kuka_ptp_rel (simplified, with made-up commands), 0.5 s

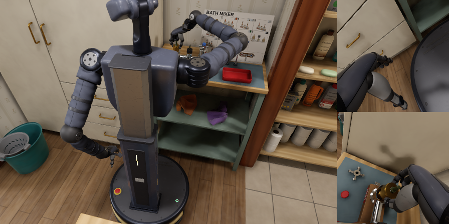R joints 94 37 -87 88 107 -61 -23, 571 -78 981, 0 0 -100, 32 95 0, 21, tips 16 22 124, 15 72 125, 6 45 63, -10 43 56, -22 42 51. L joints -46 13 -13 74 52 14 -36, 68 242 409, 0 0 -100, -100 0 0, 96, tips 15 12 123, 21 -106 124, 4 -106 125, -13 -107 122, -28 -104 102. Torso joints 626. Base. Camera -770 -228 1673, 72 10 -68, 16 -99 1

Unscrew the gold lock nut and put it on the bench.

R: PTP_REL {A1 -3.61, A2 -9.09, A3 6.56, A4 -17.71, A5 11.02, A6 -21.06, A7 -37.28}
R: GRIP(6.3)
L: PTP_REL {A1 -0.09, A2 -0.06, A3 0.06, A4 0.10, A5 -0.02, A6 0.02, A7 -0.09}
